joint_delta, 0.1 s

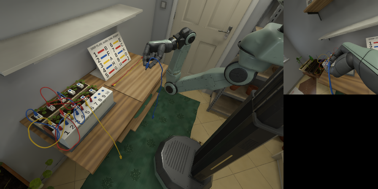R joints 15 38 145 70 -112 70, 480 141 1241, -5 86 -51, 99 10 8, 1, tips 19 41 149, 22 68 150, 8 54 76, -13 51 68. Torso joints 569. Base. Camera 270 674 1613, 27 -64 -72, -88 -46 9

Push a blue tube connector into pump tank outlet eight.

R490426498467496433499t502514496i502486495m500500500r500499500 B500500500
